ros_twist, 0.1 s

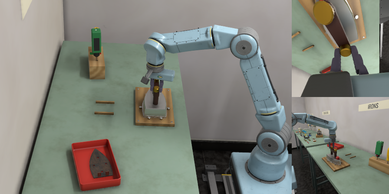R 537 -162 138, -1 0 -100, -97 24 1, 24. Base. Camera 665 1418 1165, -5 -83 -56, -100 2 6

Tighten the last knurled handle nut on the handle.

twist: {linear: {x: -0.012, y: -0.020, z: 0.005}, angular: {x: -0.03, y: -0.01, z: -1.98}}
gripper: {position: 0.000}
cmd_vel: {linear: {x: 0.000, y: 0.000}, angular: {z: 0.00}}
